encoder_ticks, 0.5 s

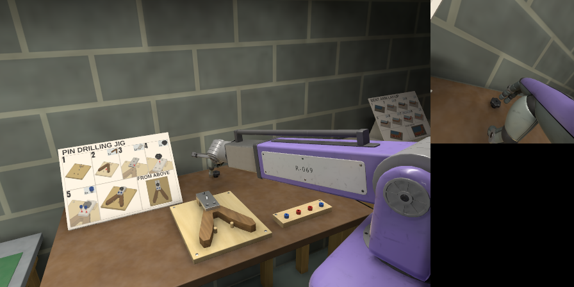R joints 6 80 128 -47 -35 74, 804 -153 96, 40 -9 -91, 62 -71 34, 57, tips 15 11 122, 23 83 123, 6 83 123, -9 31 78, -18 32 71. Torso joints 707. Base. Camera -18 479 541, 74 -60 -31, -64 -76 -7
2121,2955,128,1510,1653,2887,57,15,11,122,23,83,123,6,83,123,-9,31,78,-18,32,71,707,0,0,2048

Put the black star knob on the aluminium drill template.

2199,2974,187,1874,1687,2377,57,15,11,122,23,83,123,6,84,123,-9,31,78,-17,32,70,707,0,0,2048
